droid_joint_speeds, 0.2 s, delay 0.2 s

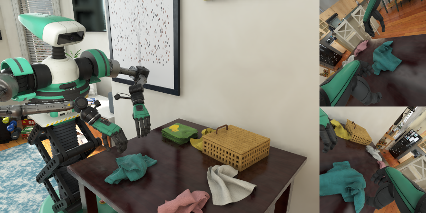R joints 89 47 -90 115 49 -55 49, 523 -52 877, 9 4 -100, 86 50 10, 45, tips 15 17 124, 21 77 125, 4 77 125, -13 77 122, -28 80 109. L joints 36 72 -43 133 53 -52 23, 429 167 843, 5 -3 -100, -82 58 -6, 60, tips 15 -9 124, 21 -85 125, 4 -84 125, -13 -85 121, -28 -87 109. Torso joints 210. Camera 1264 -603 1352, -63 71 -32, 75 66 -3

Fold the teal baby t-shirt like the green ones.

[0.01, 0.02, 0.00, -0.06, 0.11, 0.09, -0.18, 0.53, 0.000, 0.000, 0.000, 0.000, 0.000, 0.000, 0.000, 0.000, 0.000, 0.000, 0.000, 0.000, 0.000, 0.000, 0.000, 0.04, -0.35, -0.07, 0.02, -0.42, -0.34, 0.38, 0.49, 0.000, 0.000, 0.000, 0.000, 0.006, 0.000, 0.000, 0.005, 0.000, 0.000, 0.006, 0.000, 0.000, 0.000, 0.000, 0.000]
